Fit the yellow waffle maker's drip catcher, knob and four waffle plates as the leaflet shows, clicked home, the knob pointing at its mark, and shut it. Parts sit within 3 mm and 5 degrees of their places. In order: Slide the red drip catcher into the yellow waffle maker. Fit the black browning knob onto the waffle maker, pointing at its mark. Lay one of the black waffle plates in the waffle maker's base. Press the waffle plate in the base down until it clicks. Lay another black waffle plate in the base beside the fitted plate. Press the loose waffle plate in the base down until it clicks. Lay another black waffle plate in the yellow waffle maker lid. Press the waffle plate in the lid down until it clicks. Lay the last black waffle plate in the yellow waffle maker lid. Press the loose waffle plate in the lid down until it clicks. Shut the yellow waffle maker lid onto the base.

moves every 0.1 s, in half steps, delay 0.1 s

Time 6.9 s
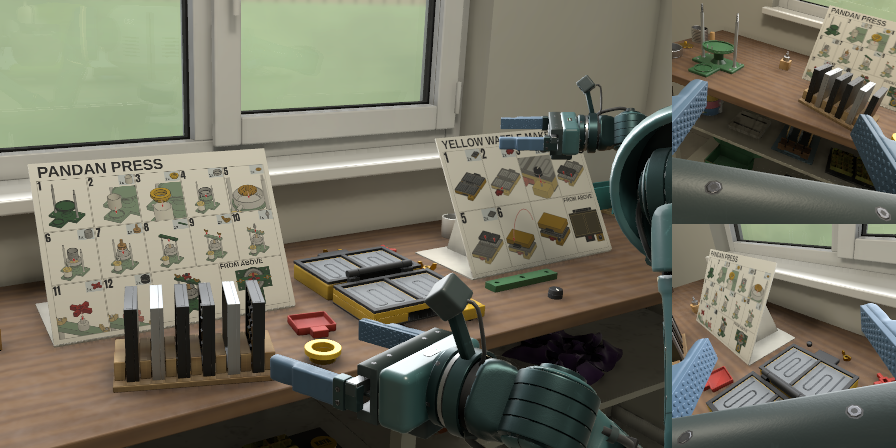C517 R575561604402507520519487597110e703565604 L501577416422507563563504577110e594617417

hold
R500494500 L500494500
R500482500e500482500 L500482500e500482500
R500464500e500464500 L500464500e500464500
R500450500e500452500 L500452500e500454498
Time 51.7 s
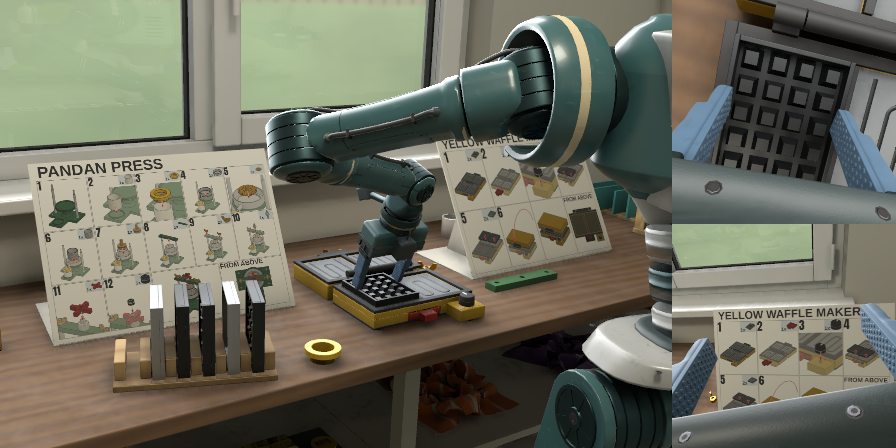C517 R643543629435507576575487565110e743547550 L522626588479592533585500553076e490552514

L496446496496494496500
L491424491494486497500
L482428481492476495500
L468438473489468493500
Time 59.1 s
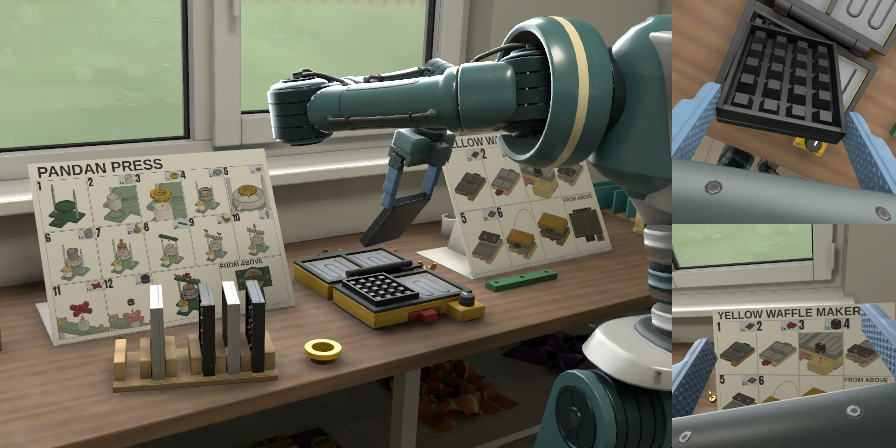C517 R643543629435507576575487565110e743547550 L535589587480596519572502569092e492542526

L558560541509528513500
L536558527509518509500
L519548514504510504500
L504528504
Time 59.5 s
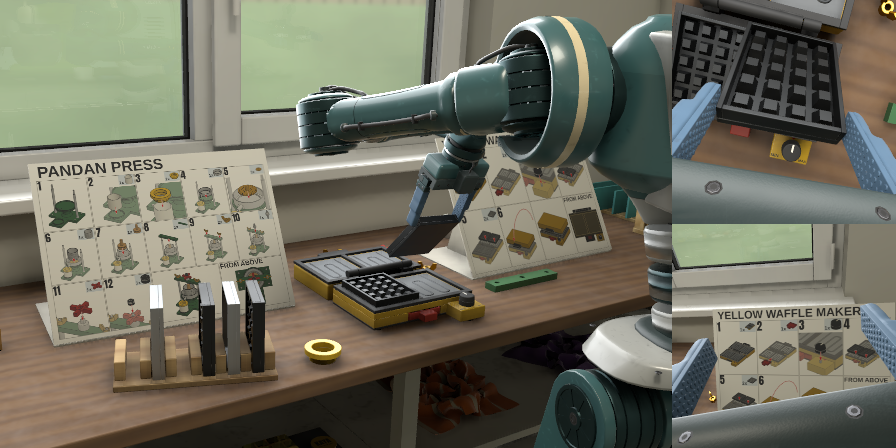C517 R643543629435507576575487565110e743547550 L548600596475593527584507554092e500548537

L500508500502500500500
hold
hold
L500512500
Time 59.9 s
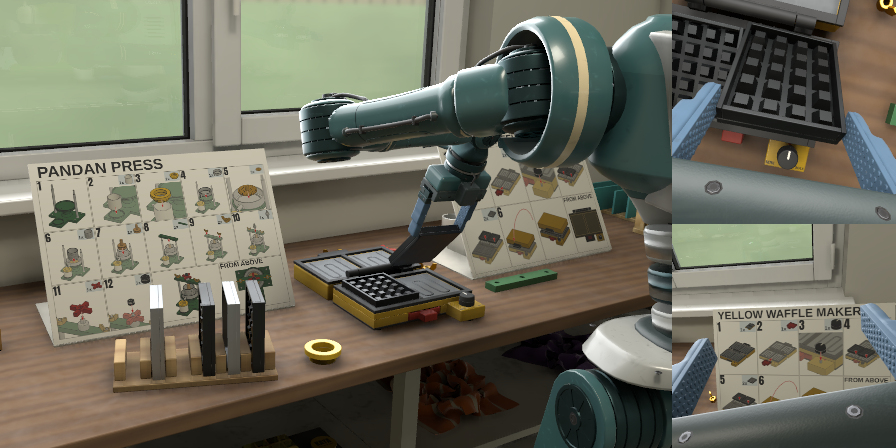C517 R643543629435507576575487565110e743547550 L548604597476593529585506553092e501550537

L500524502500500502500
L500530502
L500526504500498502500
L502516504
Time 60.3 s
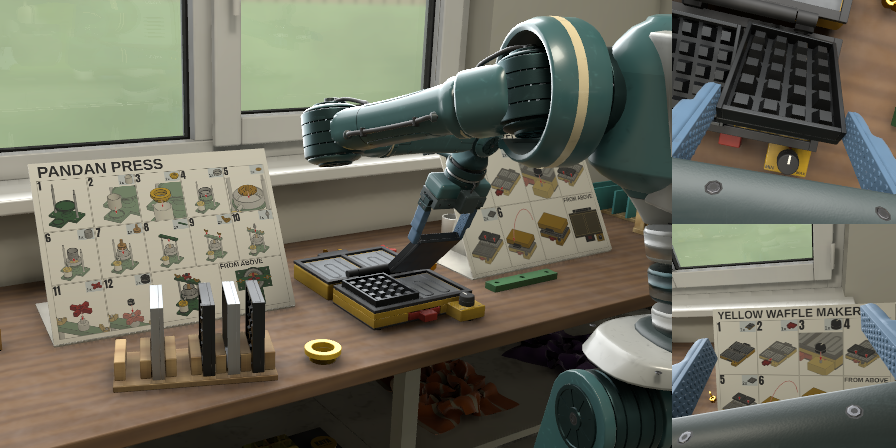C517 R643543629435507576575487565110e743547550 L548608597475592529585507553092e501552538

L504506506
L498504502505500494500
L492506497509500489500
L495512492507500489500
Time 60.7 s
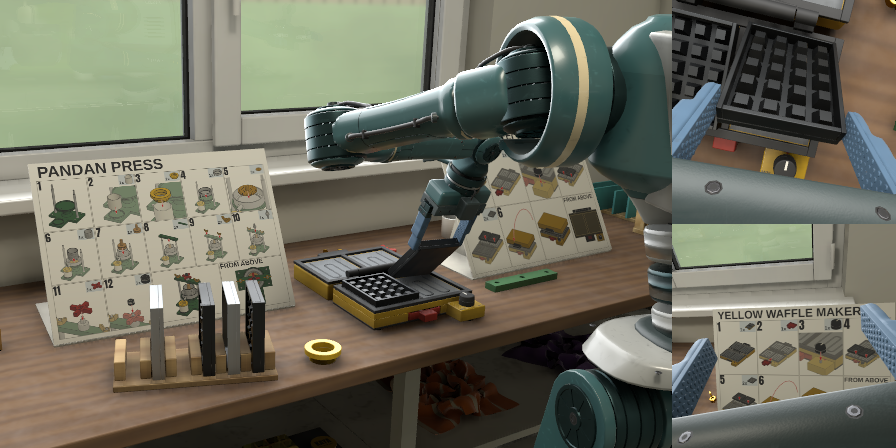C517 R643543629435507576575487565110e743547550 L548611598475592529584506554092e502553537

L505516490
L511526485
L513534483
L511538485
